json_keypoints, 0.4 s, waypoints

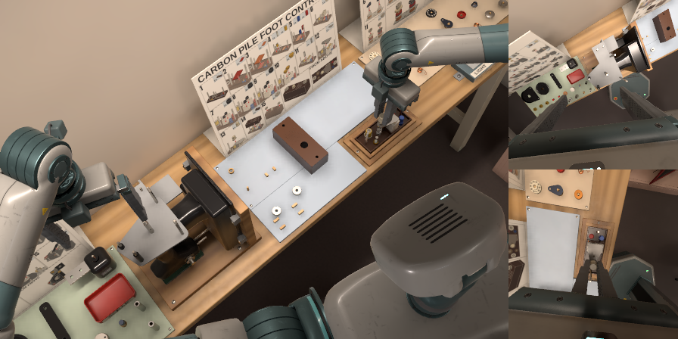R 538 -203 93, 0 0 -100, -94 -35 0, 17. L 361 451 400, 0 0 -100, 0 -100 0, 128. Base. Camera -54 238 1260, 44 -7 -90, -33 -94 -9
{"right": {"points": [538.5, -203.0, 212.6, 555.7, -196.5, 92.5, 520.6, -209.4, 92.6]}, "left": {"points": [361.5, 451.0, 520.0, 361.3, 376.8, 400.2, 361.1, 524.8, 399.9]}, "base": [0.0, 0.0, 0.000]}

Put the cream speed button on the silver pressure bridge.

{"right": {"points": [538.4, -203.1, 203.7, 547.4, -199.5, 83.7, 528.7, -206.4, 83.7]}, "left": {"points": [361.4, 450.9, 520.0, 361.3, 376.8, 400.1, 361.1, 524.8, 400.0]}, "base": [-0.1, 0.0, 0.000]}
